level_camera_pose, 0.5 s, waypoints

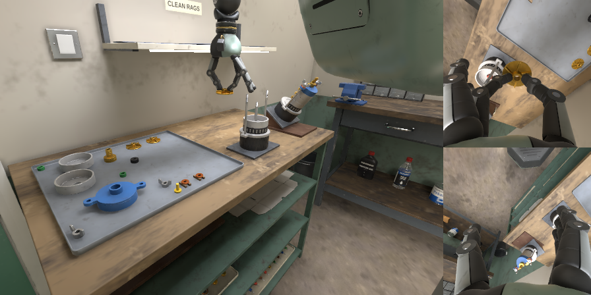R 393 -20 607, 0 100 0, -100 0 -1, 126, tips 0 -75 145, 23 74 147, 0 74 147, -23 74 147. L 11 103 712, -1 100 0, -97 0 24, 14, tips 0 16 145, 23 -85 142, 0 -15 146, -23 -87 141. Base. Camera 343, 1 40 92, 100 -2 0
R598495402500600500400500499126t500500500i500500500m500500500r500500500 L503526428499600500403500524014t500500500i500500500m500500500r500500500 B500500500

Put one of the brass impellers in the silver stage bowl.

R599495402500600500400500499126 L531527443500600500404500527000t500494498m500508497r500495496
